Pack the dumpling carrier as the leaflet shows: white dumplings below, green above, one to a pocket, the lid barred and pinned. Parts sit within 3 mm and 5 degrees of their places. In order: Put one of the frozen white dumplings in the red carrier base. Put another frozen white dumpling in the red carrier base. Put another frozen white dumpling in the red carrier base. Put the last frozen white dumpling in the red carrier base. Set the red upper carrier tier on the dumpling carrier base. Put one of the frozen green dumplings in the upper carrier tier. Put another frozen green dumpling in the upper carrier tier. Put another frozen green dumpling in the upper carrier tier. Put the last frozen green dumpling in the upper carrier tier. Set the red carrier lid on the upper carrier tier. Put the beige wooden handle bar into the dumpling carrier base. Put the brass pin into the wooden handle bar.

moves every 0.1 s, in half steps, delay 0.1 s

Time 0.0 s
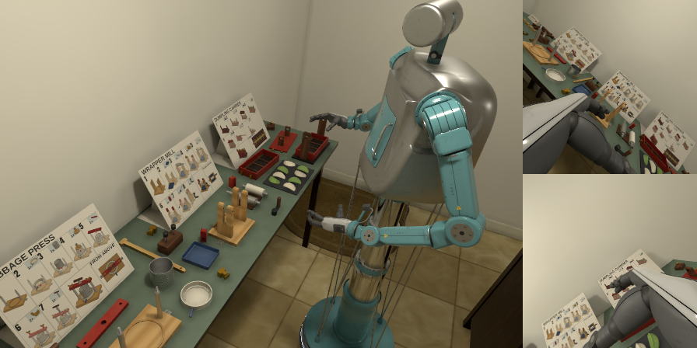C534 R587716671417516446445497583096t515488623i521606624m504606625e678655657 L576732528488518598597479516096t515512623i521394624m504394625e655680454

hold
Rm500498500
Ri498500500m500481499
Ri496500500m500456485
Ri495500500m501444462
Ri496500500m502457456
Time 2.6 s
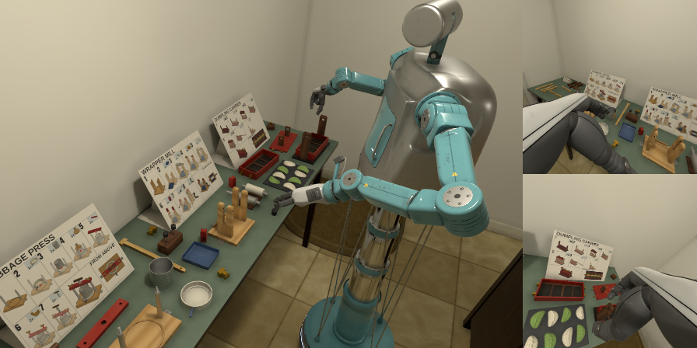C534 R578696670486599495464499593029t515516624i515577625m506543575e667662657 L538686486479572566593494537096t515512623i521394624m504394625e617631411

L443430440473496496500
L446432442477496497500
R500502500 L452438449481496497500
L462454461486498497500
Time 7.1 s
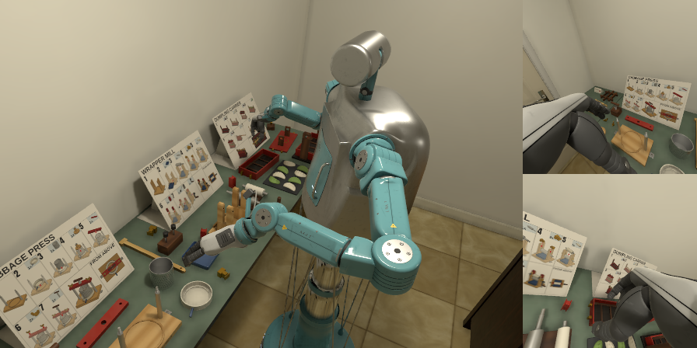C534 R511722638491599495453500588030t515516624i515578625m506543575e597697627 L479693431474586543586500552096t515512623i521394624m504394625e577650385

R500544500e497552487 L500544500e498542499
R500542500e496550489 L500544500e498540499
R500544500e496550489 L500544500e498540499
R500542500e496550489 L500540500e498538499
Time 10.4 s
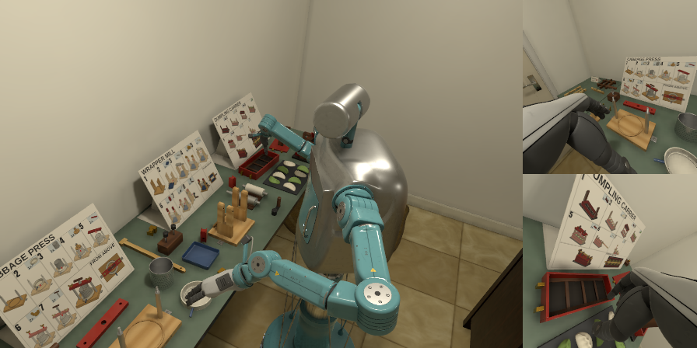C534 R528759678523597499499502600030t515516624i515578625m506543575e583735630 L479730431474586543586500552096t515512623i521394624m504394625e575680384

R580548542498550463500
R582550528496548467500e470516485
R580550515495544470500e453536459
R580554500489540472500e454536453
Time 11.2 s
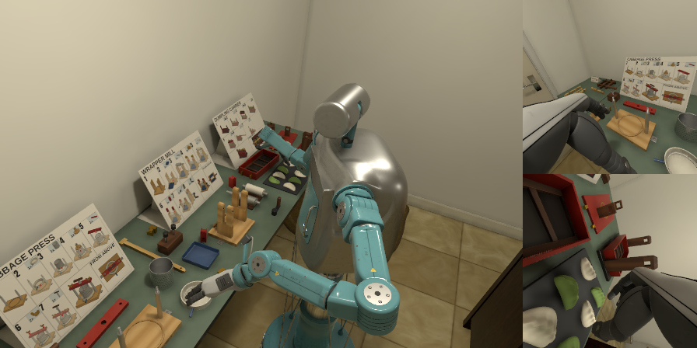C534 R562779682549581467554501584030t515516624i515578625m506543575e572741622 L479730431474586543586500552096t515512623i521394624m504394625e575680384

R552534481e506524456
R532520489e506516470
hold
R503502499
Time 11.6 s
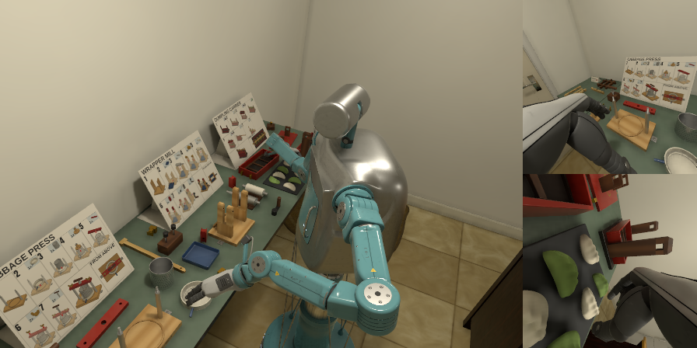C534 R572785678550579465557500582030t515516624i515578625m506543575e572746613 L480730430474586543586500552096t515512623i521394624m504394625e575680384

hold
hold
R498510499
R498526499
R500536500
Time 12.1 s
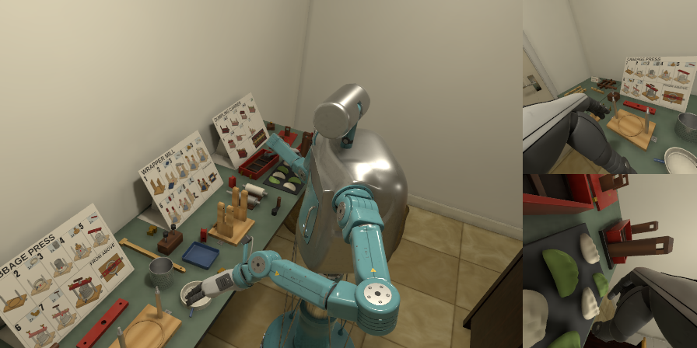C534 R572786678550579465557500582030t515516624i515578625m506543575e572746613 L479730430474586543586500552096t515512623i521394624m504394625e575680384

R501534498
R501528498
R500520500500498500500
R500512500
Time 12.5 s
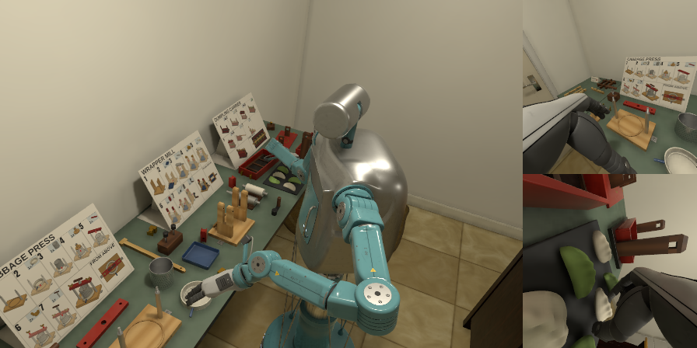C534 R572793678551579465557500582030t515516624i515578625m506543575e571746613 L479730430474586543586500552096t515512623i521394624m504394625e575680384

hold
R500506500
hold
hold
Rt502500501
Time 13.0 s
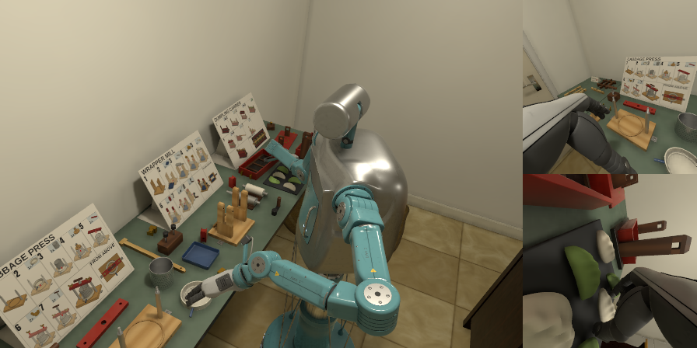C534 R572794678551579465556500583030t514516624i514578625m506543575e571746613 L479730430474586543586500552096t515512623i521394624m504394625e575680384

Ri501500501
R501504498t503500501
hold
R501502498t502503500i501497500
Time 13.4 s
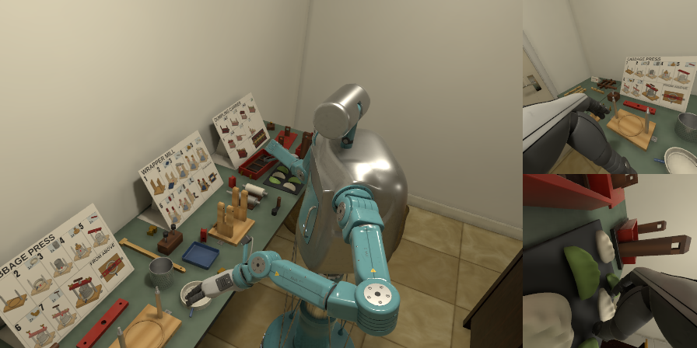C534 R571793678551579465556500583030t514516625i515577626m506543575e571746613 L479730430474586543586500552096t515512623i521394624m504394625e575680384

Rt501506500i500493500
hold
Rt501506500i500494500
Rt501506499i501492499
Rt501504499i501494499m500500499
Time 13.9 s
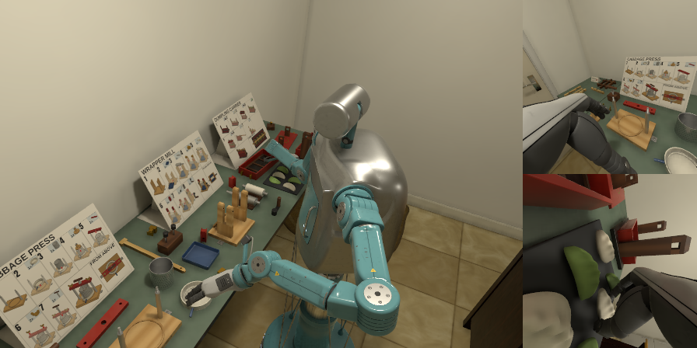C534 R571793678551579465556500583023t514520625i514573626m506543575e571746613 L479730430474586543586500552096t515512623i521394624m504394625e575680384

Rt501504499i501494499m500500497
Rt501504499
Rm500500497
R501494498m500500497
R500484500
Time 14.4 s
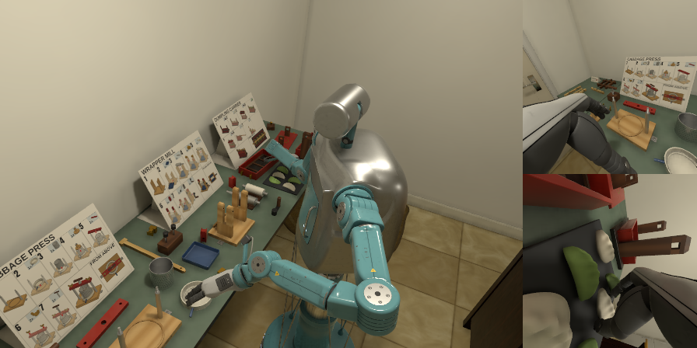C534 R572793678551579465556500583022t514520624i515572626m506543572e571746613 L479730430474586543586500552096t515512623i521394624m504394625e575680384

R498466499
R490454497500498500500e494500495
R465452489500486500500e476506477
R439456479498470499500e473512464
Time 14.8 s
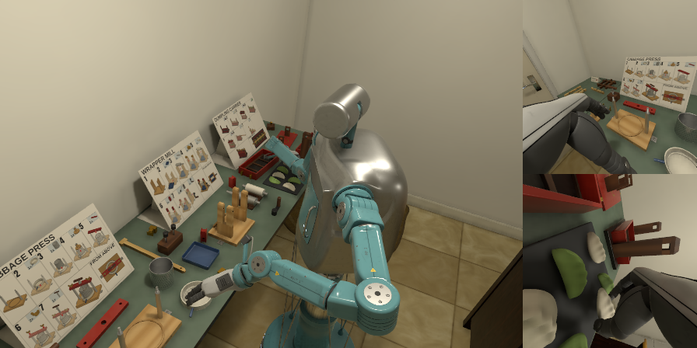C534 R570786678551579466555500584022t515520624i515572626m506543569e570747611 L480730431474586543586500552096t515512623i521394624m504394625e575680384

R425464471498452499500
R424472469500436500500
R428478466499428502500
R433480464497428501500
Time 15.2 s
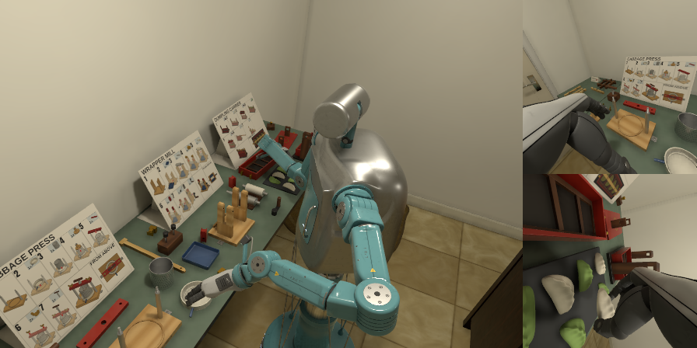C534 R557779673560579484526500597022t515520624i515572626m506543569e570750604 L479730431474586543586500552096t515512623i521394624m504394625e575680384

R436482466498428499500
R440482468498428499500
R445482468498428499500e569496505
R449482468499428502500e581486527
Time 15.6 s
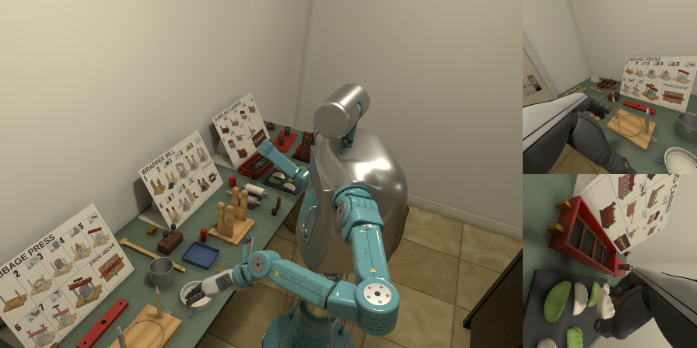C534 R543775667560578516473502596022t515520624i515572626m506543569e579752597 L479730431474586543586500552096t515512623i521394624m504394625e575680384

R453482468497428501500e575482529
R453482468498428499500e560484514
R454480470498428499500e555480514
R456478471498428499500e557472529
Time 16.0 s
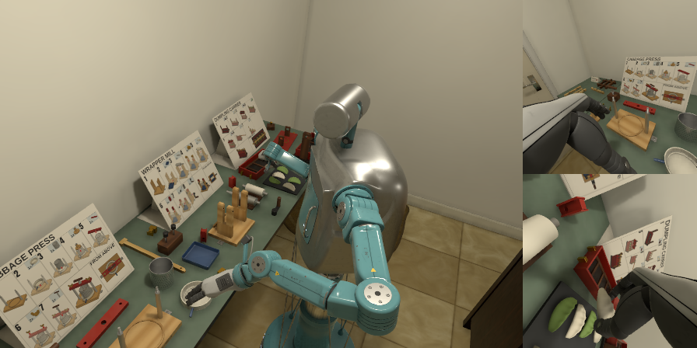C534 R532771661544578544427503569022t515520624i515572626m506543569e594749601 L480730431474586543586500552096t515512623i521394624m504394625e575680384

R458478472500426500500e558464545
R460480473500426500500
R460478473497428501500
R459476475498428499500
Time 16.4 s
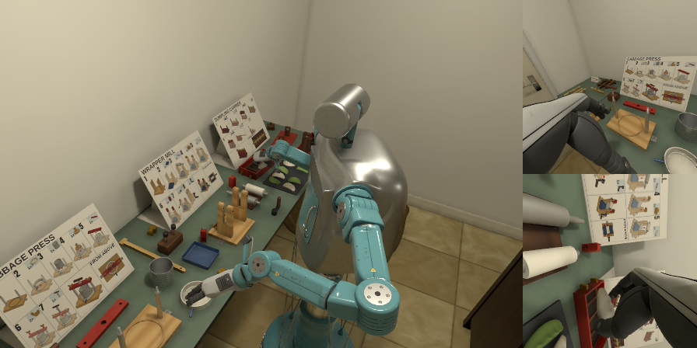C534 R520766655512578561401504515022t515520624i515572626m506543569e608739613 L479730431474586543586500552096t515512623i521394624m504394625e575680384

R459474475498428499500
R459472475498428499500
R460472478500428500500
R460472478500426500500
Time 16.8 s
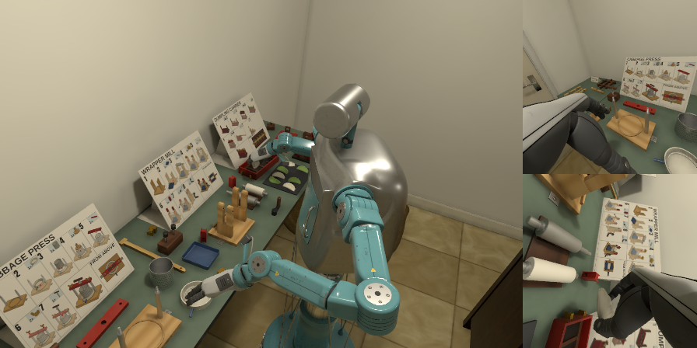C534 R510761649480579559407505463022t515520624i515572626m506543569e612722631 L479730431474586543586500552096t515512623i521394624m504394625e575680384

R458470477498426499500e473412576
R454468475498428499500e458448553
R453464474500428500500e446462545
R452462471502426501500e431464544
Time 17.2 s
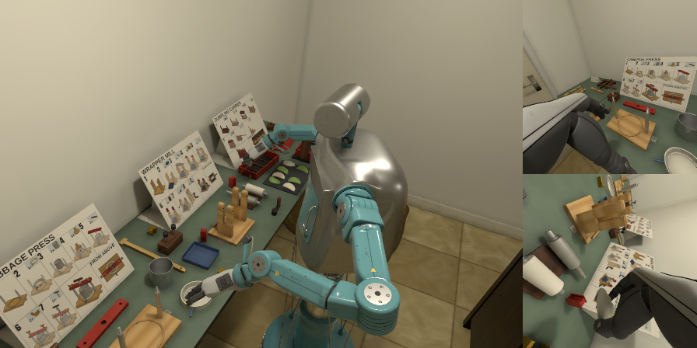C534 R501755643457579543434505425022t515520624i515572626m506543569e607710641 L479730431474586543586500552096t515512623i521394624m504394625e575680384

R449458468500428500500
R448456465500430500500
R453460468500442500500
R463468475500456500500
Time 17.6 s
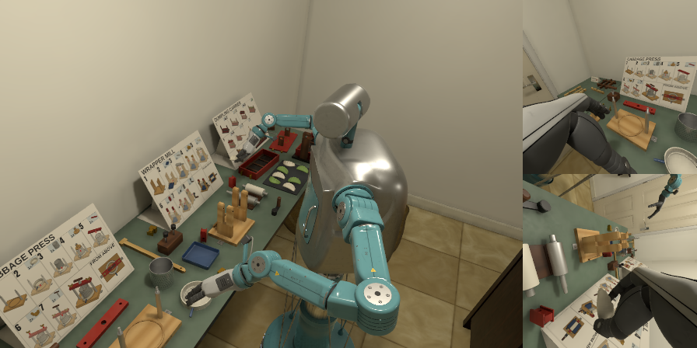C534 R490747636441579516480506402022t515520624i515572626m506543569e591703650 L479730431474586543586500552096t515512623i521394624m504394625e575680384

R480482486500476500500
hold
hold
hold
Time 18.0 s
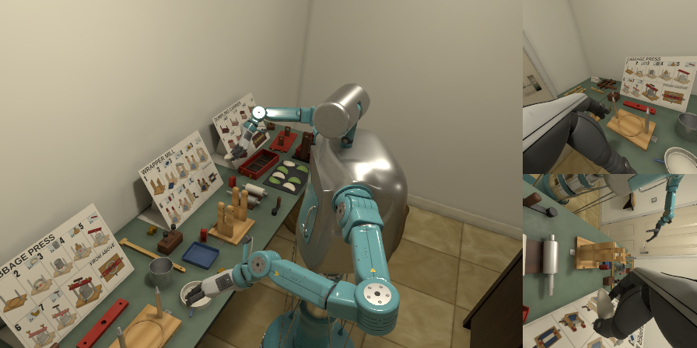C534 R485742632439579504501506400022t515520624i515572626m506543569e582698653 L479730431474586543586500552096t515512623i521394624m504394625e575680384

B500499500
B498495497
B496488492
B493479485
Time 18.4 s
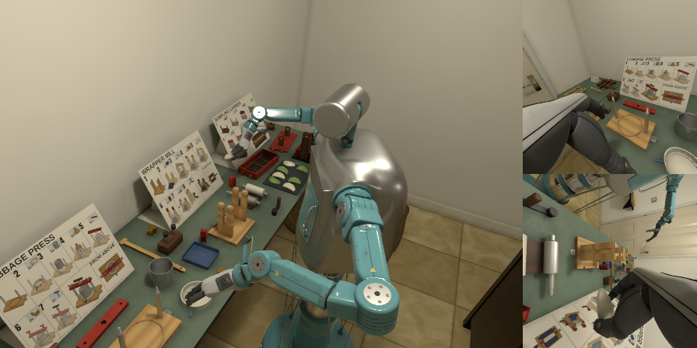C534 R486742633439579504500506400022t515520624i515572626m506543569e582698654 L479730431474586543586500552096t515512623i521394624m504394625e575680385

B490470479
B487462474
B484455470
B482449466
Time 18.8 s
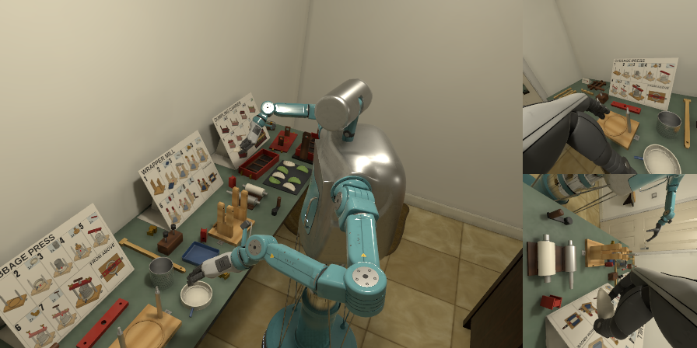C534 R499743655439579509493506400022t515520624i515572626m506543569e600698671 L478730454478586545589500545096t515512623i521394624m504394625e570680404

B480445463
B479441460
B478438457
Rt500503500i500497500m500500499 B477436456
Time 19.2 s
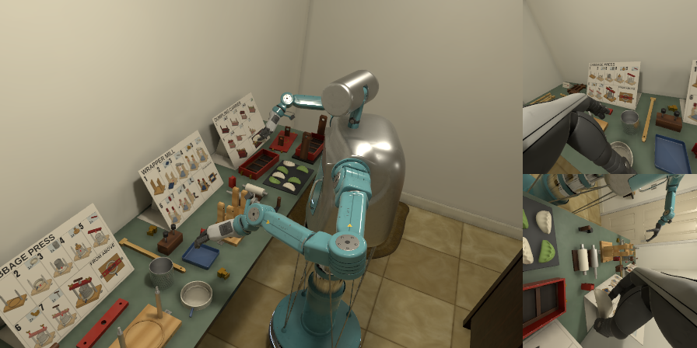C534 R524743690441579516481506402017t515523624i515568625m506543569e627698695 L480730493483586547594500534096t515512623i521394624m504394625e565680433

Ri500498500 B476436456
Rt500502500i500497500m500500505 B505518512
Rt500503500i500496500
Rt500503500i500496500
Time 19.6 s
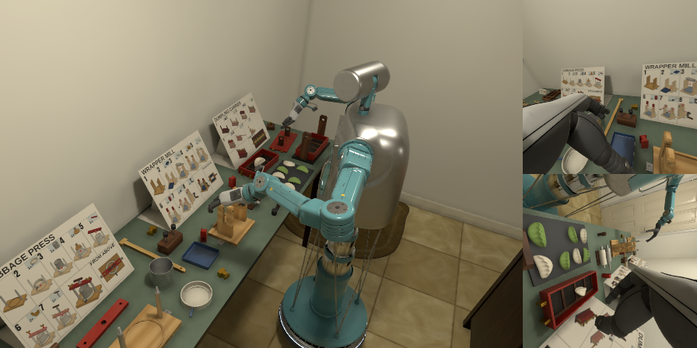C534 R541744714440578516478503403014t515525624i516565625m506543571e635698705 L490727520484587546595502531096t515512623i521394624m504394625e569680445

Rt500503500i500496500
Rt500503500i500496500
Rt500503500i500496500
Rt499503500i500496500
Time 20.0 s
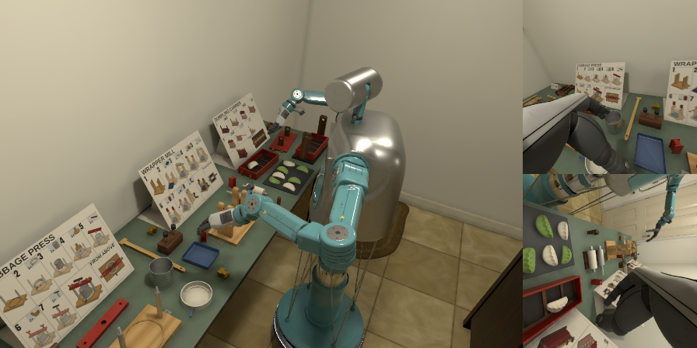C534 R532743698441579518478505403008t515529624i516561625m506543574e630698696 L482729503484586548595500531096t515512623i521394624m504394625e564680436

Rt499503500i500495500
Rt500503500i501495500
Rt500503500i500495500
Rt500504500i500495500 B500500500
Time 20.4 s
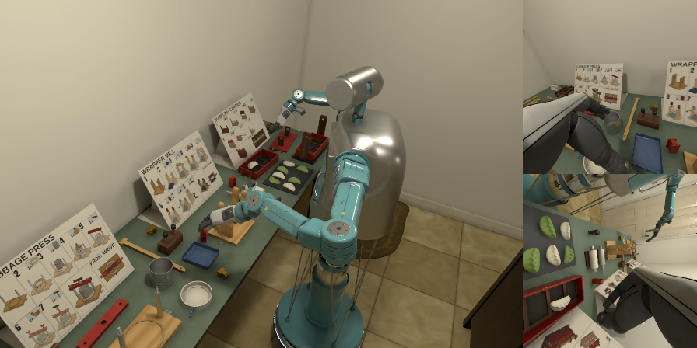C534 R532742697441579518478506403002t515533624i516555626m506543574e630698697 L481730502484586548595500532096t515512623i521394624m504394625e564680436

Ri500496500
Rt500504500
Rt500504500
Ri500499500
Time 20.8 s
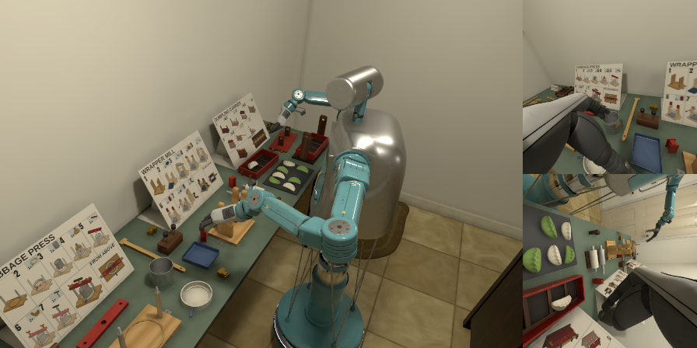C534 R531742697441579518478506403000t515537624i517551626m506543574e630698697 L481730502484586548595500532096t515512623i521394624m504394625e564680436

R500500500i500501500
Rt500494502i499510502m500500507
Rt500479503i499529503m499504524
Rt500461501i501544501m498535546
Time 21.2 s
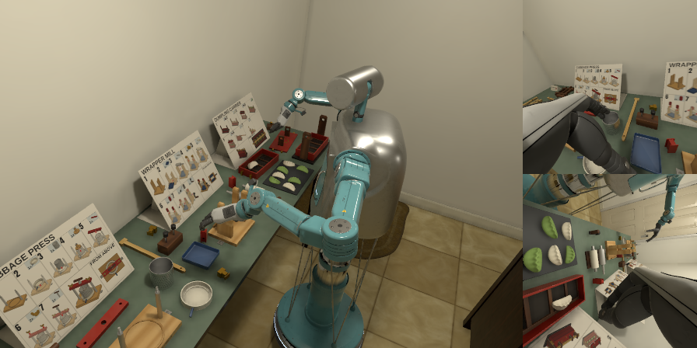C534 R531742697441579518478506403000t515537625i517551626m506543575e630698697 L481730502484586548595500532096t515512623i521394624m504394625e564680436

Rt501463499i503542499m498559543
Rt500468496i504529497m499556526
Ri504514497
Ri503510497m500513500
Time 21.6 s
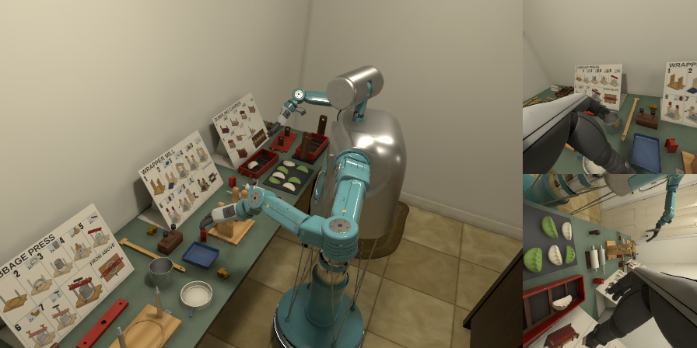C534 R531742697441579518478506403089t515494625i519598627m504598626e630698697 L481730502484586548595500532096t515512623i521394624m504394625e564680436

Rm500505500
Rt500504501i500502499m500499500
R496512500t500504501i500493501m500496500
R491528500t500507501
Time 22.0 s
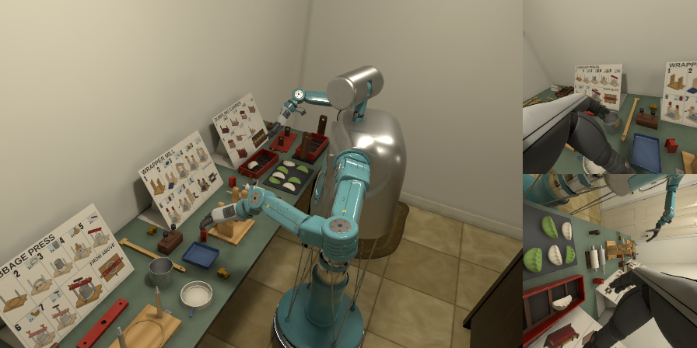C534 R531742697441579518478506403096t515489623i521604624m504605626e630698697 L481730503484586548595500532096t515512623i521394624m504394625e564680436

R487552500499502497500t500506500m500496499
R484572496498504495500t500504500i500498500m500496500
R483574498496510487500m500495500
R483562498490516479500t500504500i500497500m500499500e456506507
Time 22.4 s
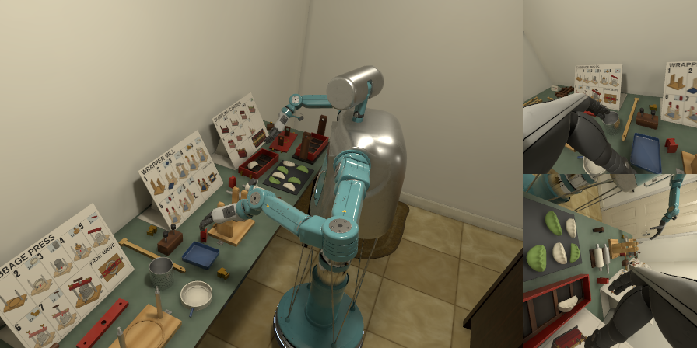C534 R528755697444581518477505403085t515497624i521596626m504599625e624696699 L481730502484586548595500532096t515512623i521394624m504394625e564680436

R483554498487520473500t500501500i500500499m500498500e458542495
R478556496484522470500t500499500i500501500e451574482
R465562494479528461500t500498500e425590471
R452568489475534456500
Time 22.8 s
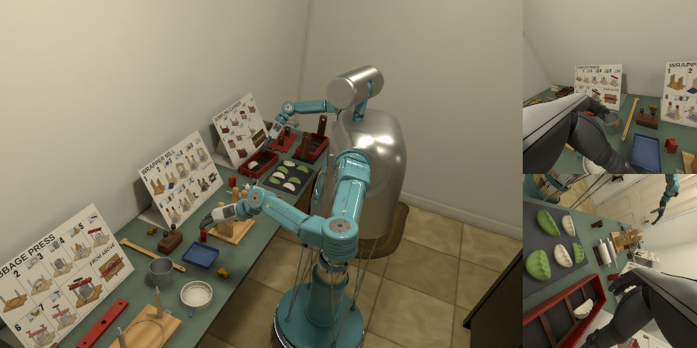C534 R525768697464592516463501407084t515498624i521596625m504597625e612709696 L481730503484586548595500532096t515512623i521394624m504394625e564680436

R439564487471534459500
R441554488474528467500
R452540489480520477500
R468526493489514486500
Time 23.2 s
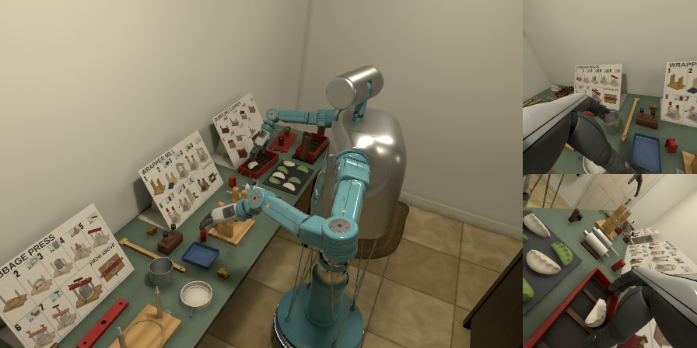C534 R515781694494600501443497418084t515497624i521597626m504596625e590719687 L481730503484586548595500532096t515512623i521394624m504394625e564680436

hold
R497502501
R499500502500500500500
R499500502
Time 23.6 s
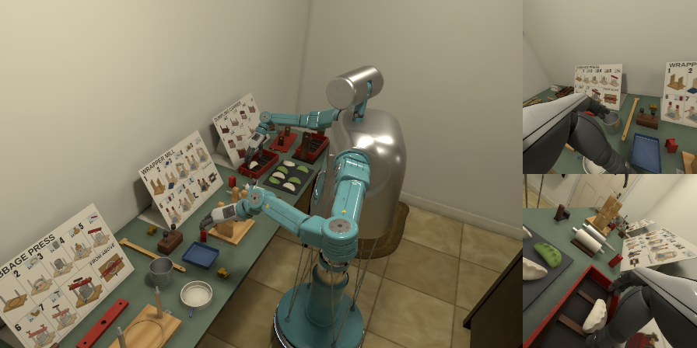C534 R512783693498600498439497421084t515497624i521597626m504596625e586719686 L481730503484586548595500532096t515512623i521394624m504394625e564680436

hold
R502504501
R504516500 L500500500
R504528500503498499500
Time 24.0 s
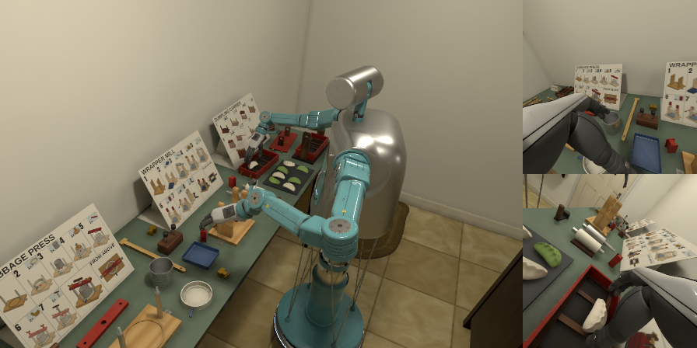C534 R512784693498600498439497421084t515497624i521597626m504596625e586720685 L481730502484586548595500532096t515512623i521394624m504394625e564680436

R503534499
R500534500
R500526500
R500518500
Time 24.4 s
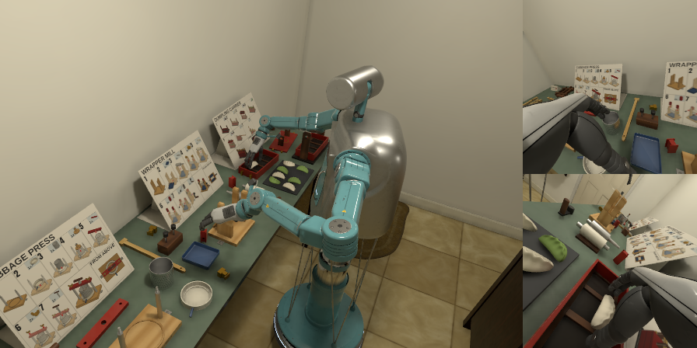C534 R513790693499600499440498420084t515497624i521597626m504596625e584721683 L481730502484586548595500532096t515512623i521394624m504394625e564680436

R500514500
R500510500
R500506500
hold
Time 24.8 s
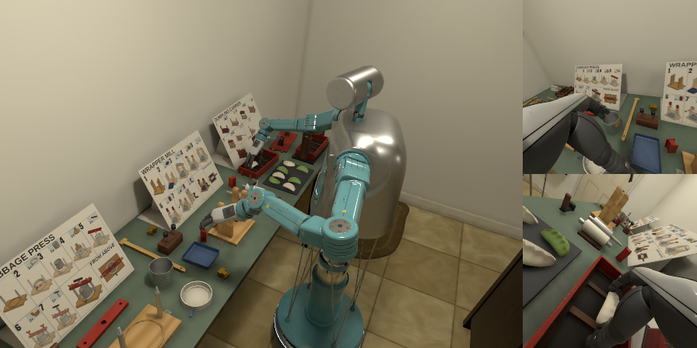C534 R513793693499600499440498420084t515497624i521597626m504596625e582722682 L481730502484586548595500532096t515512623i521394624m504394625e564680436

hold
Rt500505500i500496500m500496500
Rm500495500
Rt500505500i500496500m500495500
Rt500505500i500496500m500495500
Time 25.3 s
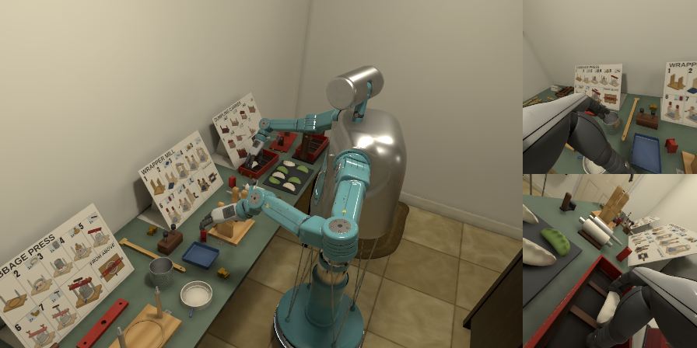C534 R513794693499600499440498420076t515502624i521593626m504593625e582722682 L481730502484586548595500532096t515512623i521394624m504394625e564680436

Rt500505500i500496500m500495500
Rt500505500i500496500m500495500
Rt500504500i500496500m500495500
Rt500504500i500496500m500499500
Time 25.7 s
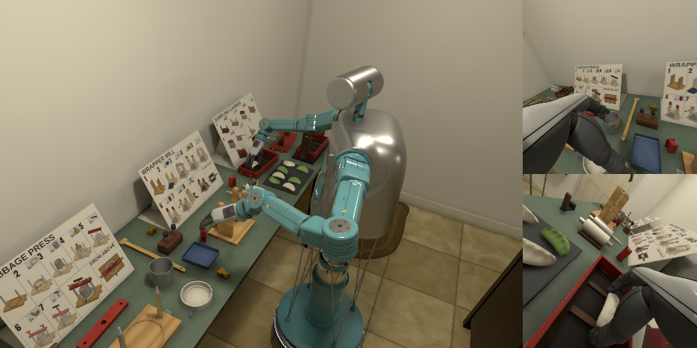C534 R513794693499600499440498420067t515507624i521589626m504588625e582722682 L481730502484586548595500532096t515512623i521394624m504394625e564680436

Rt500504500i500496500
Rt500502500i500499500m500499500
Rt500503500i500499500m500498500
hold
Rt500504500i500498500m500497500
hold
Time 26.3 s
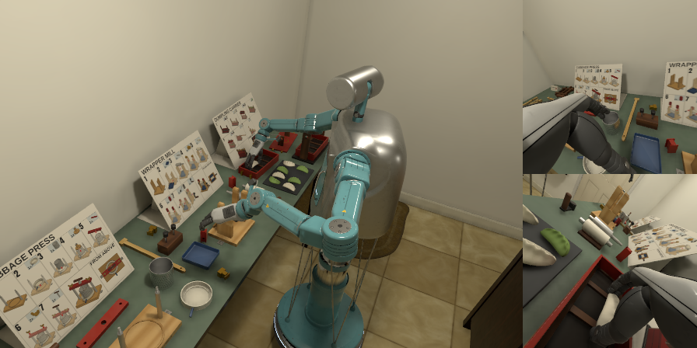C534 R513794693499600499440498420064t515508624i521587625m504587625e582722682 L481730502484586548595500532096t515512623i521394624m504394625e564680436

hold
hold
R500494500
R500486500
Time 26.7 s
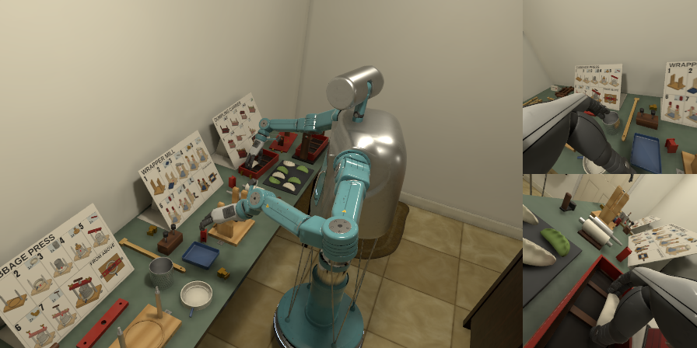C534 R513793693499600499440498420064t515508624i521587625m504587626e582722682 L481730502484586548595500532096t515512623i521394624m504394625e564680436

R500472500
R500462500
R500458500
R500462500
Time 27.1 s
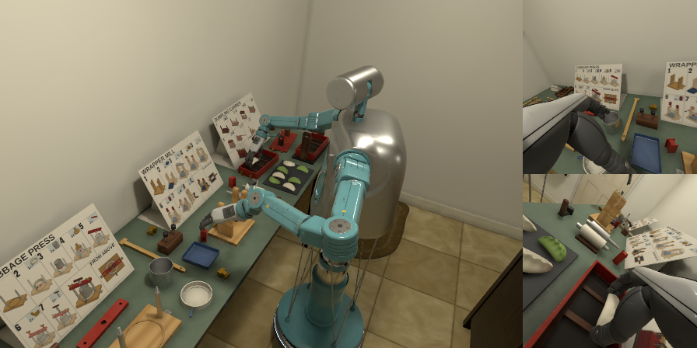C534 R513787693499600499440498420064t515508624i521587625m504586626e585721684 L481730502484586548595500532096t515512623i521394624m504394625e564680436

R500476500
hold
hold
hold
R511484496
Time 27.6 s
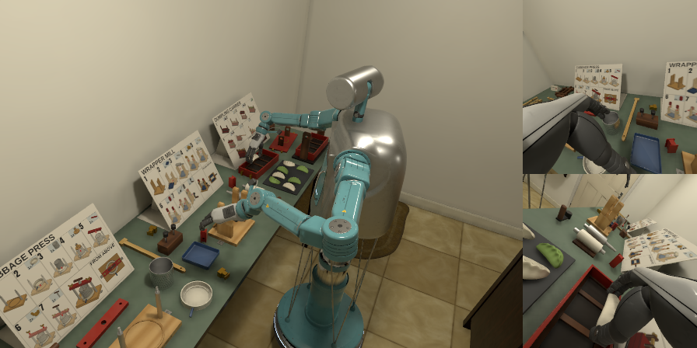C534 R513783693499600499440498420064t515508624i521587625m504586626e587719686 L481730502484586548595500532096t515512623i521394624m504394625e564680436

R527468491
R550458485
R571456479e594464540
R586460476
